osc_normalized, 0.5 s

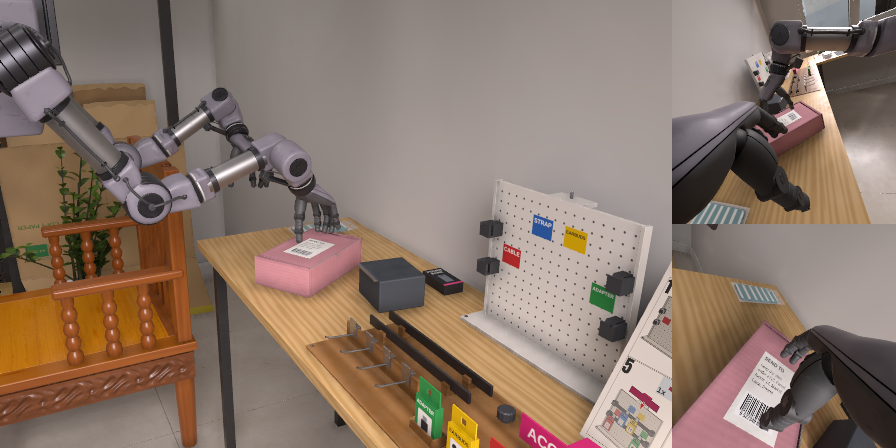R 622 -170 109, -3 -2 -100, 85 53 -3, 82, tips 15 -2 125, 25 95 126, 5 95 125, -15 95 122, -37 91 108. L 539 70 190, -21 -26 -94, -39 91 -17, 90, tips 15 6 124, 25 -96 127, 5 -100 125, -16 -100 122, -39 -98 105. Base. Camera 32 -1437 588, 44 84 -31, 89 -46 0

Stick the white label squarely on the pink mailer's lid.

[0.013, 0.000, -0.167, 0.013, -0.002, 0.002, -0.70, 0.000, 0.000, 0.000, 0.000, 0.000, 0.000, 0.000, 0.000, 0.000, 0.000, 0.000, 0.000, 0.000, 0.000, 0.000, 0.000, 0.000, 0.000, 0.000, 0.000, 0.000, -0.87, 0.000, 0.000, 0.000, 0.000, 0.000, 0.000, 0.000, 0.000, 0.000, 0.000, 0.000, 0.000, 0.000, 0.000, 0.000, 0.000, 0.000, 0.000]
